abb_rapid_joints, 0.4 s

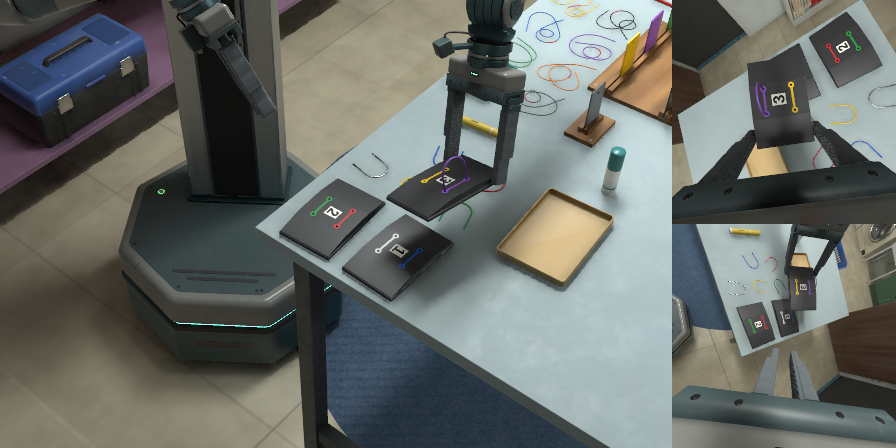R joints 68 8 -73 105 -124 78 -29, 561 190 266, 25 50 -83, 80 38 47, 20. L joints 24 82 -45 113 63 -53 -18, 524 518 129, 39 -5 -92, -74 -61 -28, 104. Torso joints 825. Camera 1683 378 1159, -70 -5 -71, -6 100 -1
T_ROB_R: MoveAbsJ [68.2,7.7,-73.5,105.5,-124.0,77.6,-29.4], vmax, fine, tool0;
T_ROB_R: g_MoveTo 20.1;
T_ROB_L: MoveAbsJ [23.7,81.7,-45.2,112.6,63.1,-52.6,-17.8], vmax, fine, tool0;
T_ROB_L: g_MoveTo 104.3;
Set_torso [825.2];

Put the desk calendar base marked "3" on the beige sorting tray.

T_ROB_R: MoveAbsJ [68.5,7.8,-73.4,105.6,-123.6,78.9,-29.3], vmax, fine, tool0;
T_ROB_L: MoveAbsJ [24.2,82.2,-44.5,92.7,84.2,-54.6,-33.5], vmax, fine, tool0;
T_ROB_L: g_MoveTo 94.2;
